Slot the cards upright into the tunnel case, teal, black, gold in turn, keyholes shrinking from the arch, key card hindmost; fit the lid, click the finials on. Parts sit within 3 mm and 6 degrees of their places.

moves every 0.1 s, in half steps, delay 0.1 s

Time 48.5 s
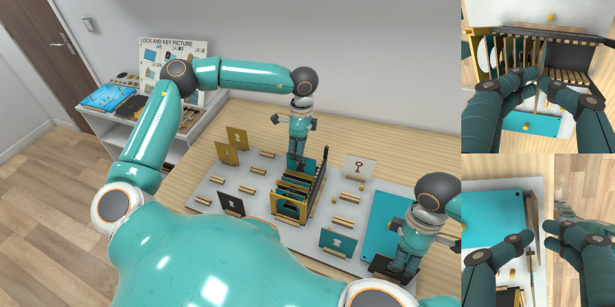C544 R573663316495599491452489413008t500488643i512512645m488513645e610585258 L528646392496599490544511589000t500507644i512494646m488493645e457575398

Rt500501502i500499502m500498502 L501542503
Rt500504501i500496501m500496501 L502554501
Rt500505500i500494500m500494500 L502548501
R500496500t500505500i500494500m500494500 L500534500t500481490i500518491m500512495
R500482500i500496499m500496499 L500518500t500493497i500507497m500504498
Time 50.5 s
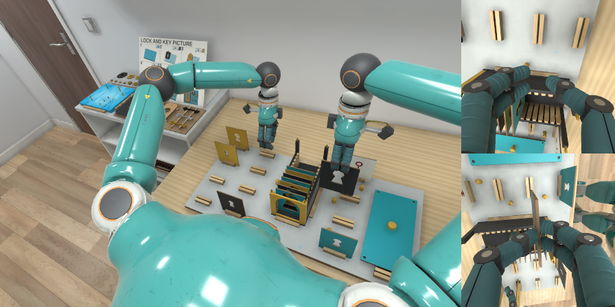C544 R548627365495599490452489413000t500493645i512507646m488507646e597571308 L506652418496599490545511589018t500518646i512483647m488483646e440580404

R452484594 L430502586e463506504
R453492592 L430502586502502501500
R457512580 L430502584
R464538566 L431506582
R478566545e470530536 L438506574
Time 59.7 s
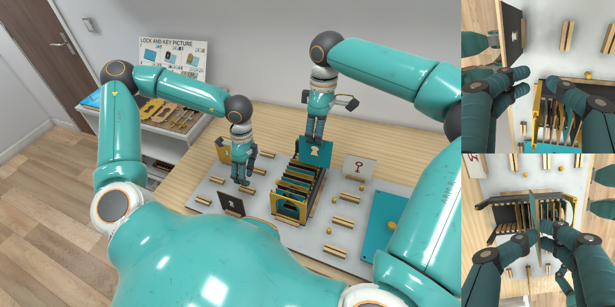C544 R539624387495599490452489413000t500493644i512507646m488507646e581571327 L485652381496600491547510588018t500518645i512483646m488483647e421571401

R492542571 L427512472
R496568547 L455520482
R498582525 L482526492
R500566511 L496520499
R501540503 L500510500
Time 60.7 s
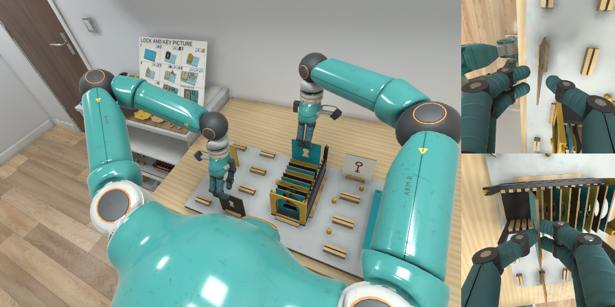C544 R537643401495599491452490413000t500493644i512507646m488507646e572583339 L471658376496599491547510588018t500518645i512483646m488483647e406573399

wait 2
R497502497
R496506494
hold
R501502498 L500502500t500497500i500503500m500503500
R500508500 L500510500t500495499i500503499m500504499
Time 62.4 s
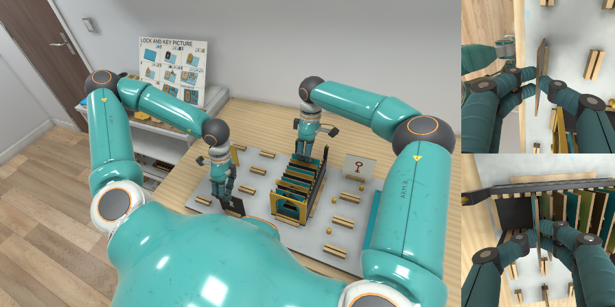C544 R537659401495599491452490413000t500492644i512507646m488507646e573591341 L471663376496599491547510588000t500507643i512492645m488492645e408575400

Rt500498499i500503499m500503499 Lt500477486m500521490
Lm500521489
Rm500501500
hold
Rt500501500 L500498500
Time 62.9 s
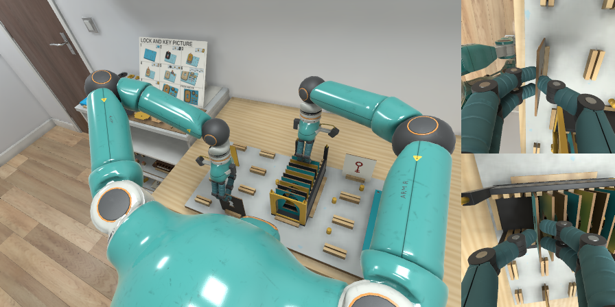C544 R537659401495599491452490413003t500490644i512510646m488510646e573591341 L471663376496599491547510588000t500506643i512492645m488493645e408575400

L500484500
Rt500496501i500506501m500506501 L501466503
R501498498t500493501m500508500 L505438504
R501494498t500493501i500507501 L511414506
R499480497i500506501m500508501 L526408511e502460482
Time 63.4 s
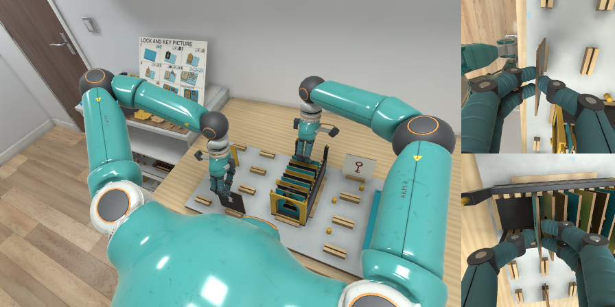C544 R538659401495599491452490413008t500487645i512512646m488512646e573591340 L471655376496599491547510588000t500506643i512492645m488493645e406572398

R505468498i500506501e499476497 L544414520
R532466499t500499500i500502500m500501500 L564428529
R560474498i500499500m500499500 L577446535
R587488494i500499500m500498500 L585462541
R602500493i500499500 L589472542
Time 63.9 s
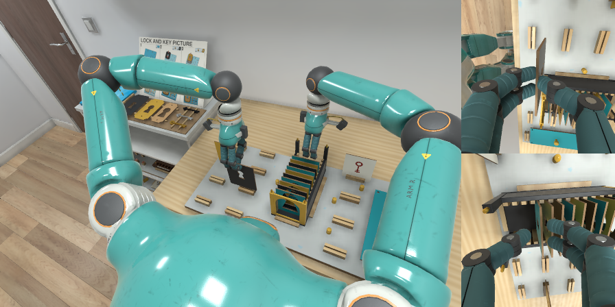C544 R544652401495599491452490413019t500483645i512518647m488519646e576587338 L485634382496599490547511588000t500506643i512492645m488493645e415564396

R606506493e540506471 L593476543502498501500
R606506493e533504473 L593478543
R598508494e527508478 L591478542
R585514494e520512484 L590478544
R554522496 L592482545
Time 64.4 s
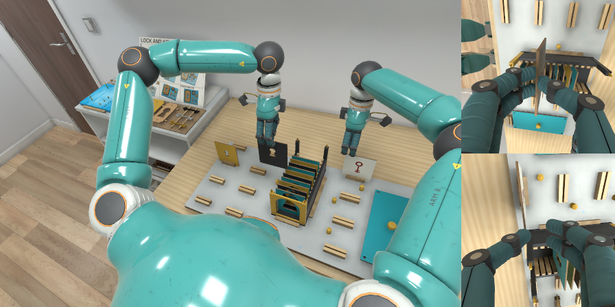C544 R572653398495599491452490413018t500482645i512517647m488517647e586589330 L510626394495599490546511588000t500506643i512492645m488493645e439563397

R524524498 L590488544
R506520500 L580512539
R502508501 L565536531
R500502500 L543564522
L523580512
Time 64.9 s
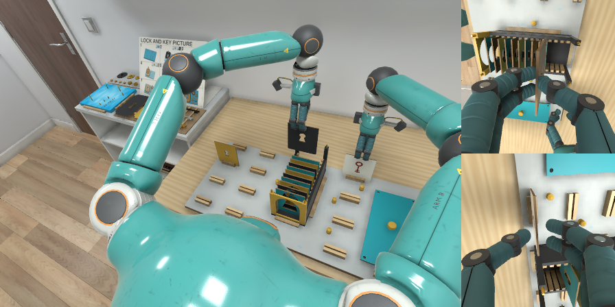C544 R580658398495599491452490413018t500482645i512517647m488517647e588592329 L532627405495599490546512588000t500506643i512492645m488493645e463571394

L508568507
L502544501501500498500
L500520500
L498508499
L500502500
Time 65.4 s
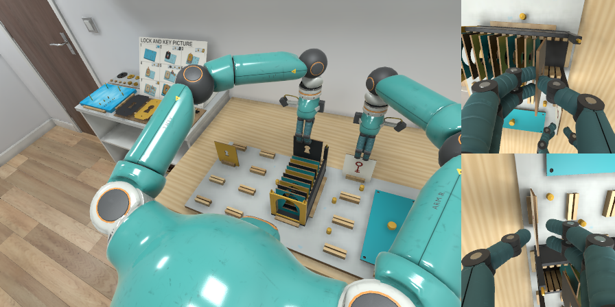C544 R580658398495599491452490413018t500482645i512517647m488517647e588592329 L535642406496599490546511588000t500506643i512492645m488493645e466578395

L500502500
hold
hold
hold
L501502498500504500500t500478487i500520490m500521488
L499506496500506500500
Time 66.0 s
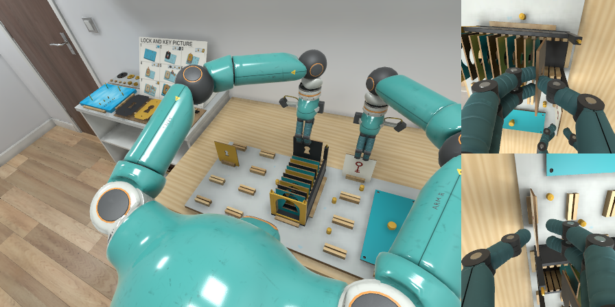C544 R580658398495599491452490413018t500482645i512517647m488517647e588592329 L535643406496599490546511588000t500506643i512492645m488493645e466578395

hold
L501502498
L500508500
L500516500
L500520500
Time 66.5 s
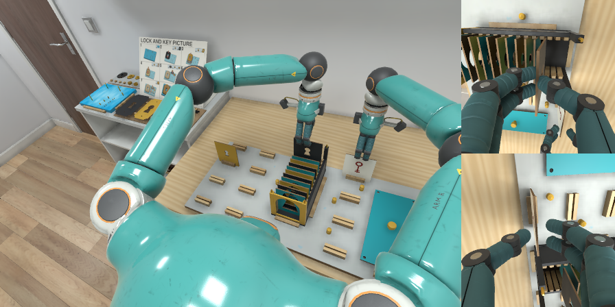C544 R580658398495599491452490413018t500482645i512517647m488517647e588592329 L535644406496599490548511587000t500506643i512493645m488493645e466579396

L500526500e504506501
L501544503
R500500500 L501556504
L501548504
L501534504t500483491i500515493m500516492
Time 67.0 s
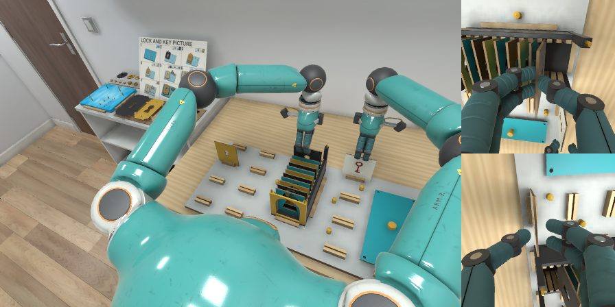C544 R580658398495599491452490413018t500482645i512517647m488517647e588592329 L536654406495599490548511587000t500507643i512493645m488493645e467583397

L501518503t500494498i500505498m500506498
Lt500501500i500499500m500499500
Lt500502500i500498500m500498500
hold
hold
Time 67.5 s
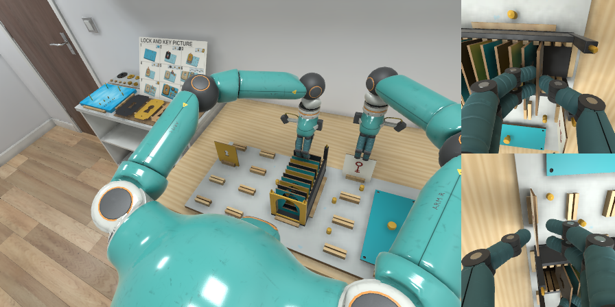C544 R580658398495599491452490413018t500482645i512517647m488517647e588592329 L536659407495599490548511587000t500509644i512491646m488492646e467586397

L498496499t500502500i500497500m500497500
L498484499t500507500i500494500m500493500
L495470502t500508501i500494501m500493501
L475464510
L450468521
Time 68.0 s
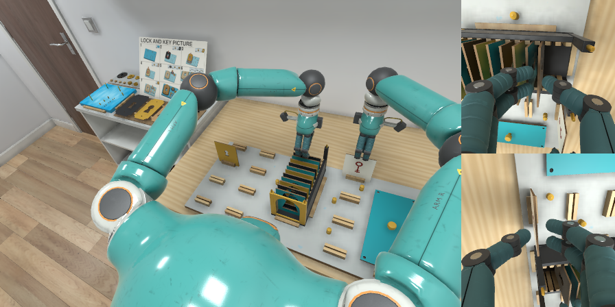C544 R580658398495599491452490413018t500482645i512517647m488517647e588592329 L535655407495599490548511587012t500515644i512486646m488486646e467584397

L424482530
L407496535i500499500
L402502538
L401502540500498500500e410488515
L402502538e412490509
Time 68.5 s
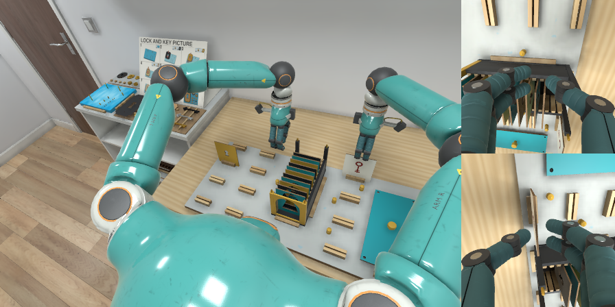C544 R579658398495599491452490413018t500482645i512517647m488517647e588592329 L514651415496599491548510587017t500518645i512484646m488484647e446579403

L402502538e415498506
L400504537497498501500e419498501
L401502540
L401502540
L404504538
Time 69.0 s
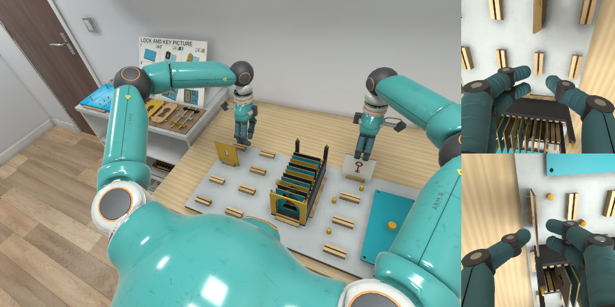C544 R580658398495599491452490413018t500482645i512517647m488517647e588593329 L487652425496599490547511588017t500518645i512483646m488484647e423578404

L415508532
L429514526
L458520517
L483524507
L495518502
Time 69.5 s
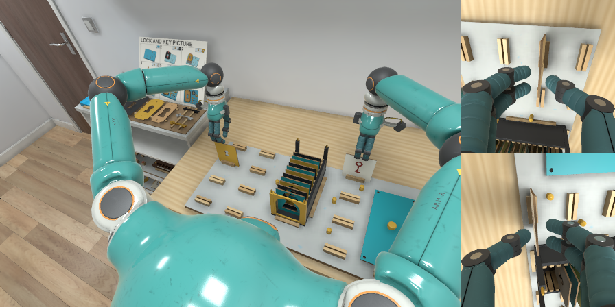C544 R579658398495599491452490413018t500482645i512517647m488517647e588592329 L467655433496599490547511588017t500518645i512483646m488484647e407580402

L499508502
hold
hold
hold
L500510500500498500500t500499500i500501500m500501500
L500520500t500493497i500506498m500506498
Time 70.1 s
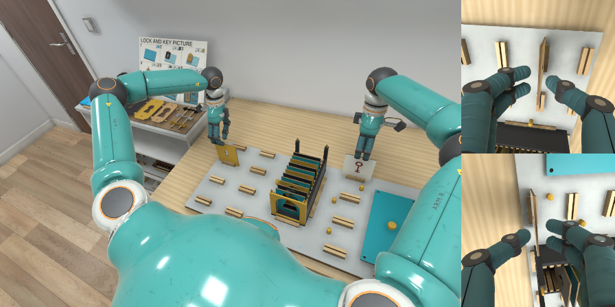C544 R580658398495599491452490413018t500482645i512517647m488517647e588592329 L466658433496599490547511588017t500518645i512483646m488484647e407581402

L500526500t500498499i500502499m500502499
L500522500t500492497i500506498m500506498
L500512500t500502501i500499500m500499500
Lt500496499i500504499m500504499
Lt500504503i500498502m500498502
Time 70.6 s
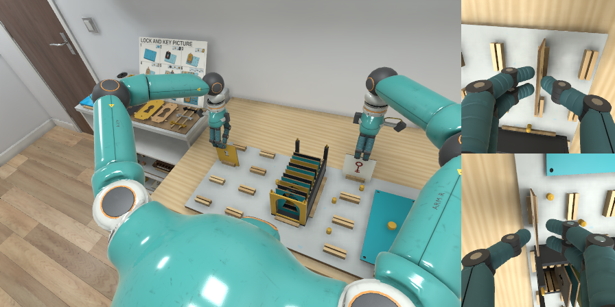C544 R580658398495599491452490413018t500482645i512517647m488517647e588592329 L466663433496599490546511588006t500512643i512488645m488488645e408583403

Lt500499500i500501500m500501500
Lt500501502i500500502m500500502
Lt500497501i500503501m500503501
Li500503501m500504501
Lt500496500i500505500m500506500
Lt500495500i500506500m500506500
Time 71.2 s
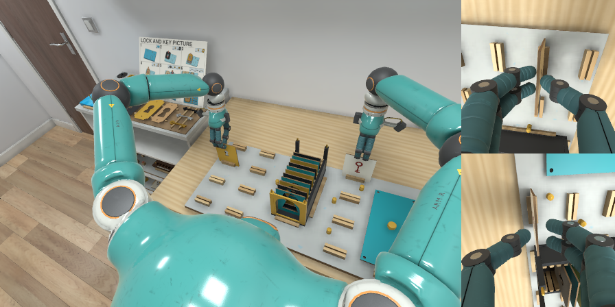C544 R580658398495599491452490413018t500482645i512517647m488517647e588592329 L466663433496599490546511588003t500511646i512490647m488491647e408583403

L500498500t500495500
L500486500t500490495i500507496m500508496
L500468500t500480488i500515492m500516491
L505440498t500473481i500521487m500523486e503472492
L512418496t500474483m500522487e508462490
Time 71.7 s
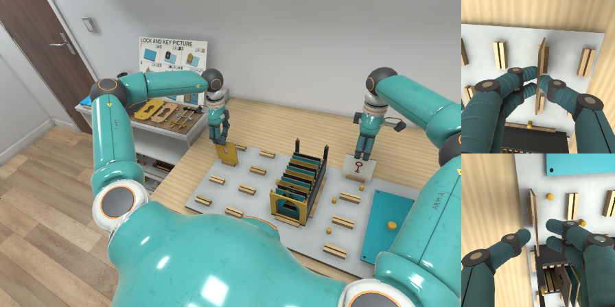C544 R580658398495599491452490413018t500482645i512517647m488517647e588592329 L466658433496599490546511588000t500508645i512493646m488494647e407582402

L526410492t500474483i500522488m500523487
L545416486t500474484
L565434478
L581452473
L589470470
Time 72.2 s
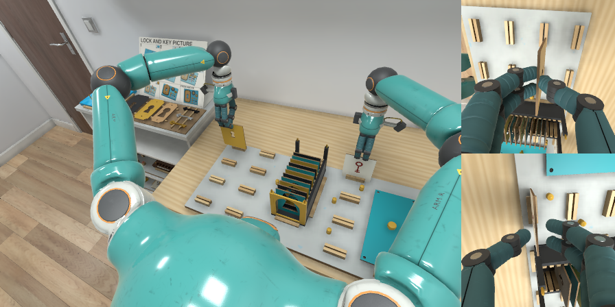C544 R579658398495599491452490413018t500482645i512517647m488517647e588592329 L476638430496599490546511588000t500507644i512494646m488494646e413573401

L593482469
L596488468e581488499
L596488468
L594488467
L594488467
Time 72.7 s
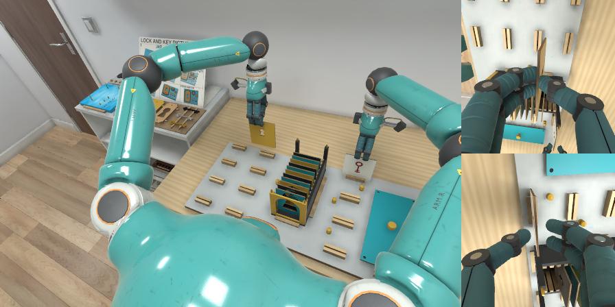C544 R580658398495599491452490413018t500482645i512517647m488517647e588593329 L504632421496599490546511588000t500507644i512494646m488494646e435570401

L596488468
L595492470
L591502470
L582516472
L562540479
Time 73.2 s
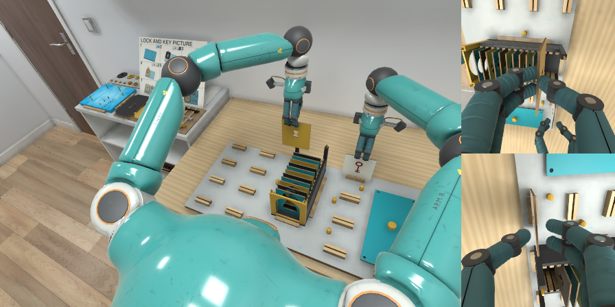C544 R580658398495599491452490413018t500482645i512517647m488517647e588592329 L529630412496599489546512588000t500507644i512494646m488494646e459572396

L541556487
L519552494
L505536498
L500520500
L500510500
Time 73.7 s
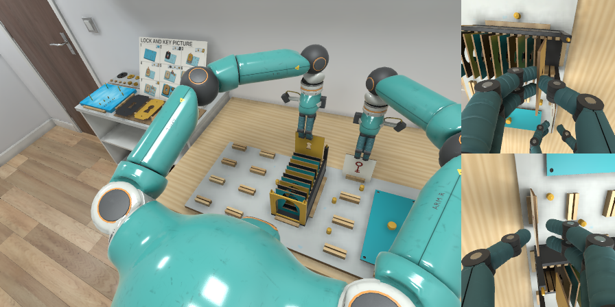C544 R579658398495599491452490413018t500482645i512517647m488517647e588592329 L537642410496599489546511588000t500507644i512494646m488494646e469579394

hold
hold
hold
L500502500500504500500
L499506497500506500500
hold
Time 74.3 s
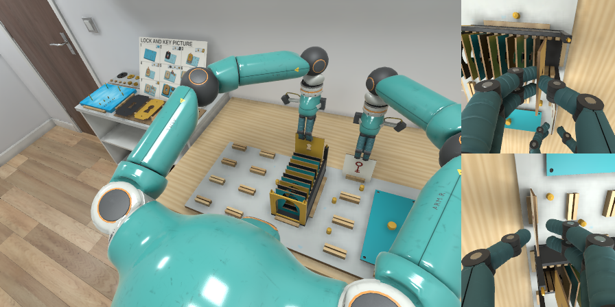C544 R580658398495599491452490413018t500482645i512517647m488517647e588592329 L537643410496599490547511588000t500507644i512494646m488494646e469580394

L501502498
L500506500
R500502500t500502500i500497500m500497500 L500514500
R500510500t500504499i500496499m500496499 L500522500
R500520500t500502500i500497500m500497500 L500528500
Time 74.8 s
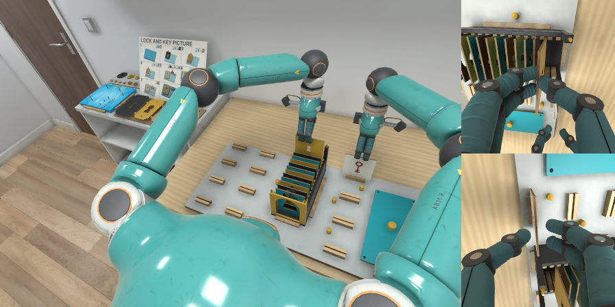C544 R580658398495599491452490413017t500483645i512517647m488517647e588593329 L537645409496599490548511587000t500507644i512494646m488494646e469581395

R500524500t500505499i500495499m500496499 L501542503e504514501
R500522500t500501501i500498501m500498501 L501554503
R500512500t500503501i500496500m500496500 L501548503
R500506500t500503501i500496500m500496500 L499536502t500480489i500516492m500518491
Rt500504500i500495500m500495500 L499516502t500493497i500506498m500506498
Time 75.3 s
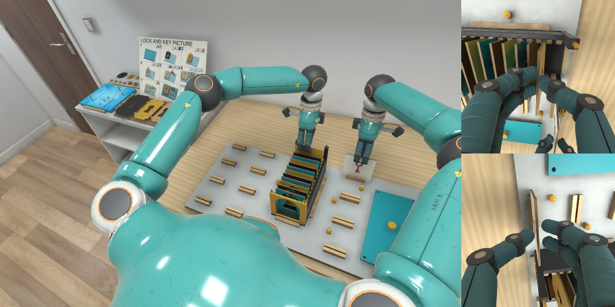C544 R580663398495599491452490413008t500487645i512512647m488512646e588595330 L537655410495599490548511587000t500507644i512494646m488494646e470586396

Rt500505500i500495500m500496500 Lt500501500i500499500m500499500
Rt500505500i500495500m500496500 Lt500502500i500498500m500498500
Rt500505497i500496498m500496498 Lt500503499i500497499m500497499
Rt500516491i500488494m500488494
Rt500525484i500480489m500480489 Lm500498500
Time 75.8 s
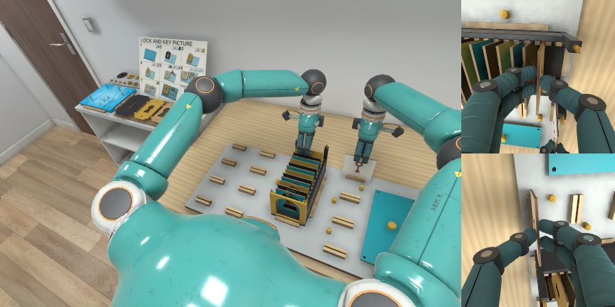C544 R580663398495599491452490413000t500491646i512508647m488508647e588595330 L537658410496599490548511587002t500510645i512491646m488492647e470587396

Rt500526483i500479488m500479488 L500500500t500499500
Rt500526484m500479489 Lt500499500
hold
R500496500 Lt500504501i500495501m500493501
R500484500 L500498500t500506501i500494501m500490501
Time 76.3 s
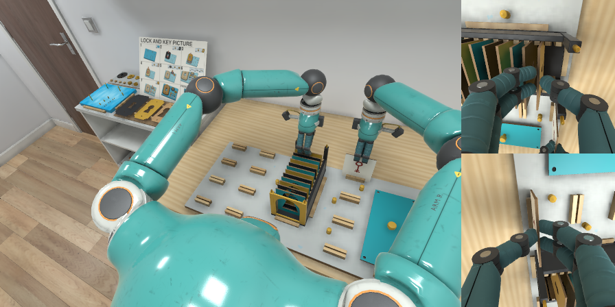C544 R579663398495599491452490413000t500493644i512506646m488507646e588595330 L537658410496599490548511587004t500511644i512490646m488491646e470587396

R500468500 L500494500t500506501i500493501m500489501
R500442500e494468498 L499482497i500494501m500490501
R500418500e492458497 L498466499t500501500i500497500
R497404501e487452500 L491444501i500500501m500499500
R491406501e482456504 L478436501i500501500m500503500
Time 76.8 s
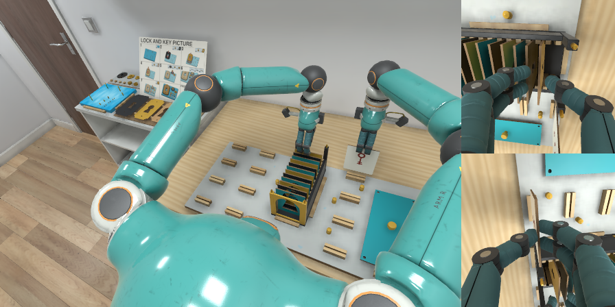C544 R580651398495600491452490413000t500493644i512506646m488507646e588589329 L537654410496599490548511587019t500517645i512483647m488480647e469585395

R476406508e473460512 L448446503503500499500m500505500
R459414515e461462520 L420466506505498498500
R437436522e451472530 L404480509505498498500
R420452529e444478533 L400478507505498498500
R413478531e440490538 L400480507505498498500
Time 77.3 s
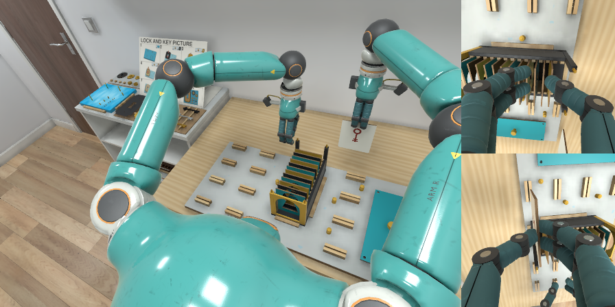C544 R571627401495599491452490413000t500493644i512506646m488507646e579578332 L521642411498600493548507588016t500517645i512484647m488484647e451573400

R410498532e438502538 L400482507505500498500
R413520531e445512536 L402480506504500499500
R421542527e455524533 L409484506503498499500
R444566521e472532524 L435492505503498499500
R465572515e488532515 L463492504
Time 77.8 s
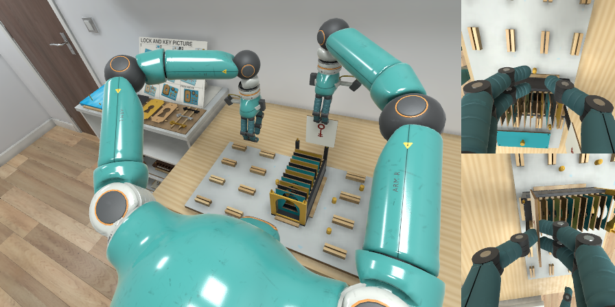C544 R547629409495599490452489413000t500493644i512506646m488507646e564580342 L494638413500600498547502588016t500517645i512484647m488484647e423568400

R485562505e502528507 L483498500
R496538501 L492500499
R500518500
R500510500
hold
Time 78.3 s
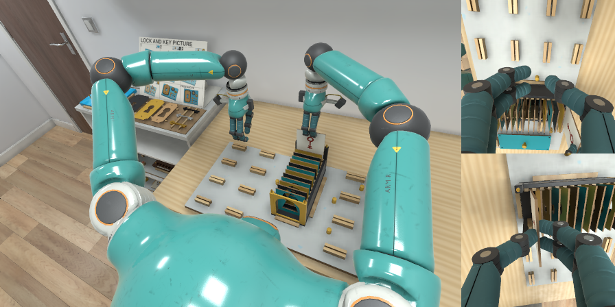C544 R543642411495599491452490413000t500493644i512506646m488507646e563586344 L489636413501600499546500589016t500517645i512484647m488484647e417567399

hold
hold
R500504500
R500508500
R500512500
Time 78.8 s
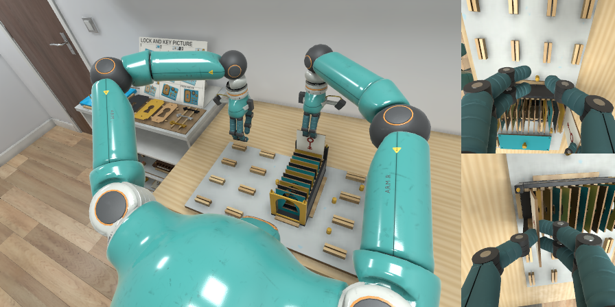C544 R543643411495599491452490413000t500493644i512506646m488507646e563586344 L489636413500600499546501589016t500517645i512484647m488484647e417567399

R500516500
R500520500
R500526500
R500542500
R500556500
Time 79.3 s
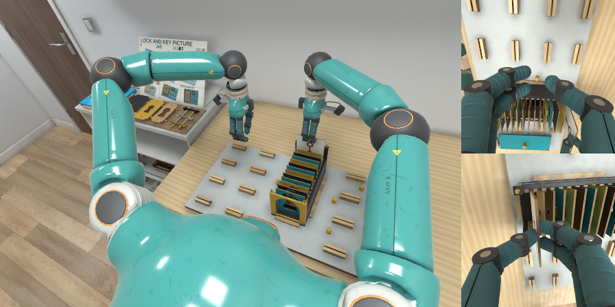C544 R543649411495599491452490413000t500493644i512506646m488507646e564589345 L489636413500600499546501589016t500517645i512484647m488484647e417567399

R499550502
R502536501t500519489i500484491m500484492e501512503
R502518501t500507497i500494498m500494498
Rt500499500i500501500m500501500
Rt500498500i500502500m500502500 L500498500
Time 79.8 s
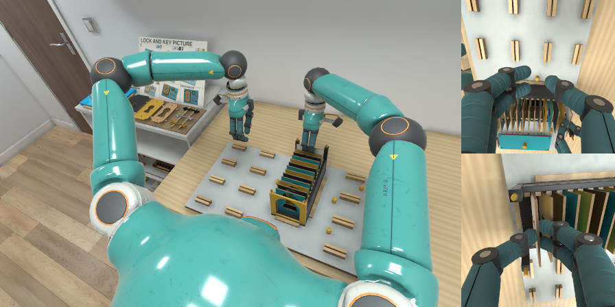C544 R543659412495599491452490413000t500492645i512507646m488507646e565594345 L489637413500600499546501589016t500517645i512484647m488484647e417568399

Rt500498500i500503500m500503500
Ri500502500
Rt500500499
hold
R498496499t500497500i500506500m500505500
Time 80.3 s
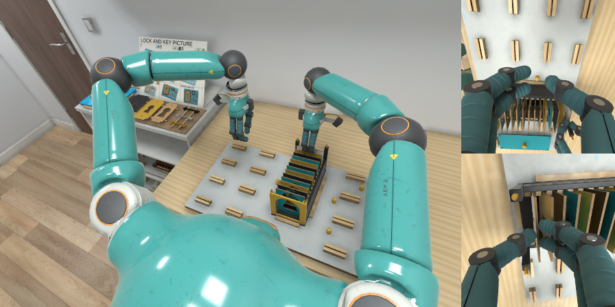C544 R543659412495599491452490413002t500489644i512509646m488509646e565594345 L489636413500600499546501589016t500517645i512484647m488484647e417567399

R498484499t500490501i500514500m500514500
R504468495t500490501i500516500m500515500
R517464476t500492501i500509501m500508501
R533468454i500502501m500502501 L500500500
R548482434503500499500e581466446
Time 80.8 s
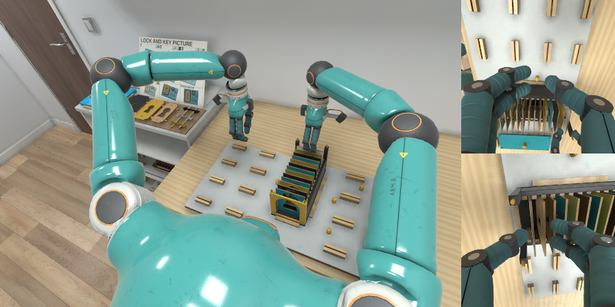C544 R545653408495599491452490413026t500479645i512523646m488522646e568591343 L489636413501600499546501589016t500517645i512484647m488484647e417567399

R559494421i500498500
R562502414
R563504412500502500500
R562502414503500499500e570482414
R562502414
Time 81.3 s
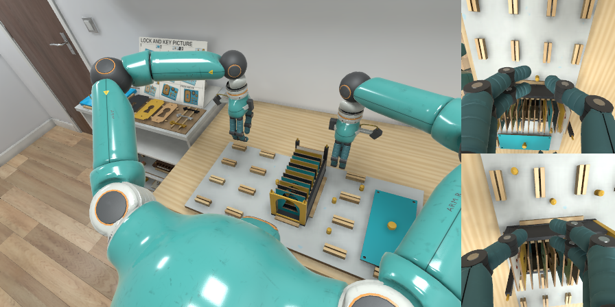C544 R559652388496600493451492413026t500478646i512521647m488521647e591585324 L489636413500600499546501589016t500517645i512484647m488484647e417567399

R562502414501500498500
R564504414
R564502414500500500500
R561504416500500500500e534492404
R557506421503500499500
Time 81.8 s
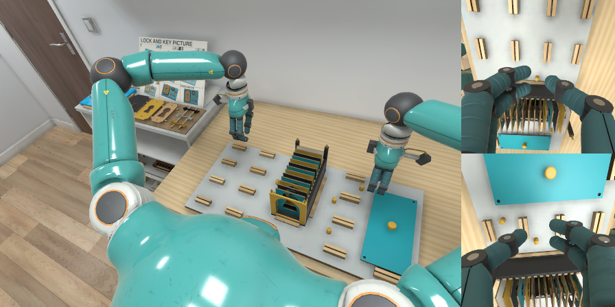C544 R578653362497600495451495413026t500478646i512521647m488521647e606583299 L489636413500600499546501589016t500517645i512484647m488484647e417567399

R549510432
R532532456
R515558480
R505580493
R501590498e504528518
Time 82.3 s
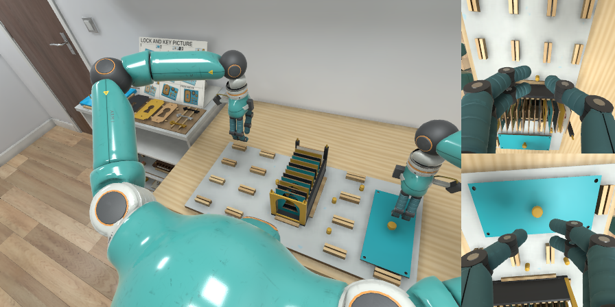C544 R587662349498600496451496413026t500478646i512521647m488521647e610585282 L489636413500600499546501589016t500517645i512484647m488484647e417568399

R500572500
R500542500
R500522500
R498510499
R500504500
